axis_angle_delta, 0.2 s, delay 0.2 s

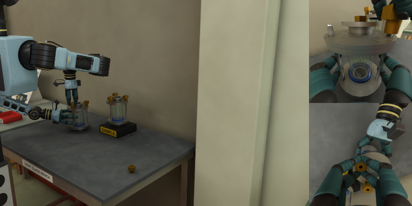R 431 2 175, 0 1 -100, 58 82 1, 0, tips 19 -5 130, 19 7 130, -19 6 131, -19 -5 131. L 469 22 74, 62 -76 -17, -78 -63 0, 84, tips 19 50 132, 19 -51 132, -19 -51 132, -19 50 132. Base. Camera -738 -1191 617, 84 48 -27, 50 -87 0

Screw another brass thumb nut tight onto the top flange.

right position: 0.1 0.0 -0.1; rotation: 0.00 0.00 -1.00 44.9; thumb: -0.2 1.1 -0.5; index: 0.2 -1.8 -0.9; middle: 0.2 -1.8 -1.0; ring: 0.2 1.8 -1.0
left position: 0.0 0.1 0.0; rotation: 0.05 0.86 -0.50 0.2; gripper: 6.9; thumb: 0.0 -2.1 0.1; index: 0.0 3.1 -0.1; middle: 0.0 3.0 -0.1; ring: 0.0 -2.6 -0.1
base: 0.0 0.0 0.0
